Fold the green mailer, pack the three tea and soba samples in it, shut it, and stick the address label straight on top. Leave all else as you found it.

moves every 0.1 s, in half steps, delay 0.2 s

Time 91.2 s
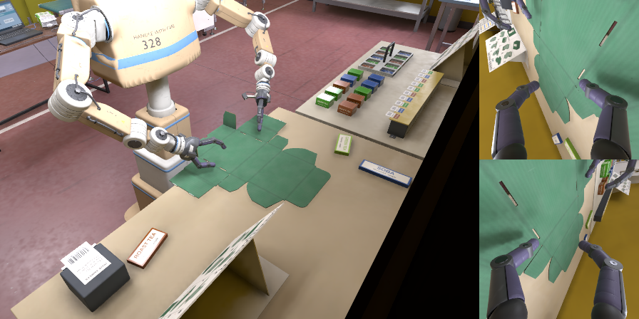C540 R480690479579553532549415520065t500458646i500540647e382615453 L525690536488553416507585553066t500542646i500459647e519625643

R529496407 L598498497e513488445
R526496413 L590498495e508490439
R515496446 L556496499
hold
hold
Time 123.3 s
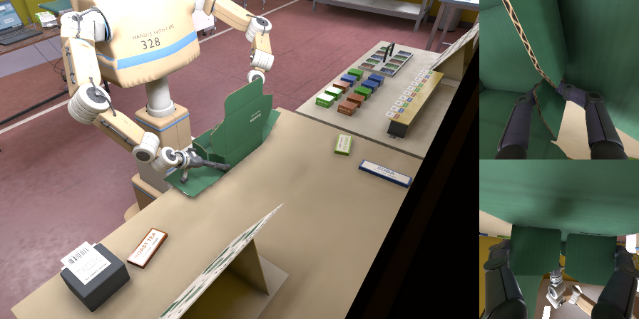C540 R473699490556552565422507562126t500419640i500593635e393620458 L512703531495593465565530570000t500499640i500488647e519619607

Rt500513505
Lt500491496i500530484
R505500506 L497512508t500497499i500511496
R505504506 L497508508t500501500i500499500
R503504506 L497506506t500503500i500498500
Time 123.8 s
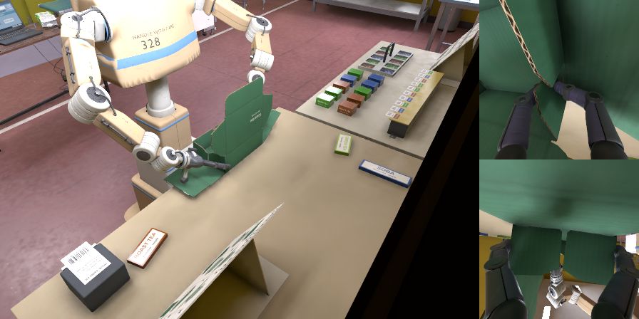C540 R473699490555553565422507562126t500420641i500593635e393620458 L512703531495594465565530570000t500499640i500487647e519619607

R500504504t500514506i500478510 L494492505t500505501i500496500
R498502502 L496448504t500522504i500485499
L498408502t500536505i500474498
R496502502t500516506i500478510 L500398502495504494500t500531504i500477499
L503408506491510489500t500519502i500486499
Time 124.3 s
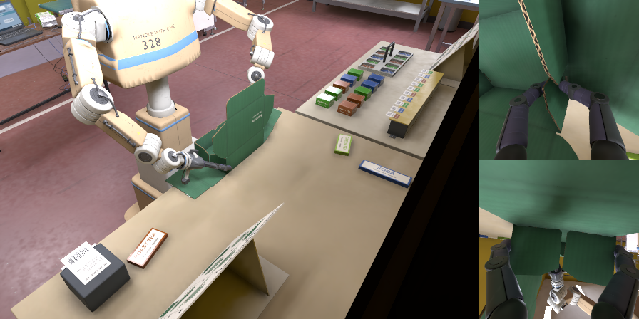C540 R474701490555552565422506562126t500419641i500591635e393621458 L512694532495594466565529570032t500521644i500473647e521615608

L505434510480522480500i500495500
L507454511471530469500t500503500i500499500
L507470513466534459500e513502575
L509476513466534455500e506512580
Rt500517506i500480509 L515476511469530453500
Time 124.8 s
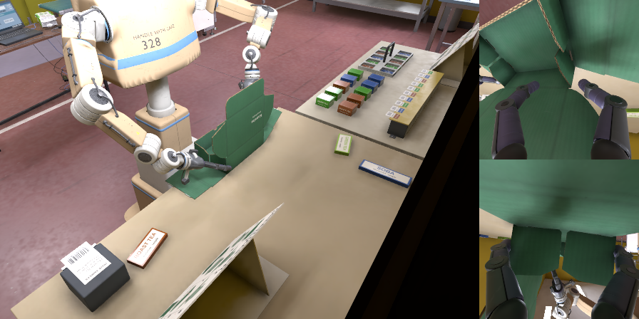C540 R474701490556552565422506562126t500419641i500591635e393621459 L513678533505587451581525553065t500540646i500459647e525610617

L522476504474526454500
L543474488481516468500
L560474476488510481500
L545482484493504491500
L517492504t500502501
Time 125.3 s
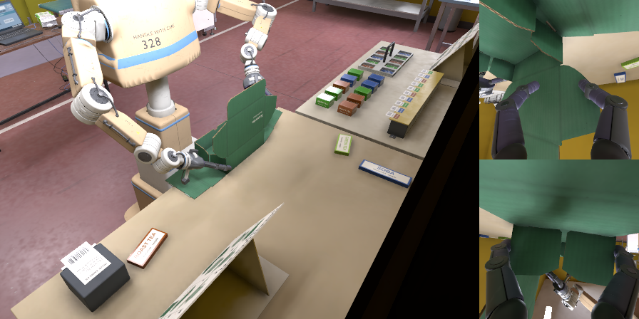C540 R474701490556552564422506563126t500419641i500592635e393621459 L522672532520569431596502529064t500540646i500459647e526613634

Rt500509504i500476508 L490502545
Rt500486497i500505501 L477508579498498500500
Rt500484496i500509499 L479506576496496498500
Rt500484494 L492502541
Rt500495498
